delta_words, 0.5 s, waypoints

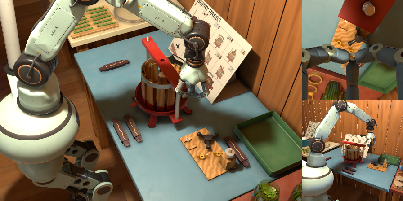R 134 891 852, 1 100 0, 93 -1 37, 10, tips 0 -13 133, 11 7 133, -11 6 133. Base. Camera 1136, -1 73 68, 100 1 0

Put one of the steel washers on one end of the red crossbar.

R left 50 up 40 away 100 tipaway 0 close 10t500503498i495497497m505497497 B500500500
